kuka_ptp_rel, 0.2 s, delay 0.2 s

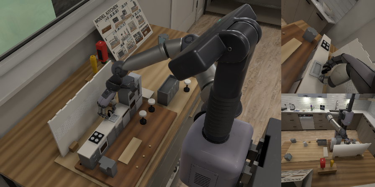R joints 112 53 51 93 -44 -44 -54, 508 -143 138, -5 1 -100, 34 94 -1, 23, tips 13 21 104, 20 57 105, 5 57 105, -8 34 55. Torso joints 827. Base. Camera -2 459 993, 36 -62 -69, -88 -47 -4

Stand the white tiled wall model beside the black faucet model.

PTP_REL {A1 2.90, A2 0.11, A3 0.19, A4 0.10, A5 0.57, A6 -2.46, A7 1.35}
GRIP(23.0)
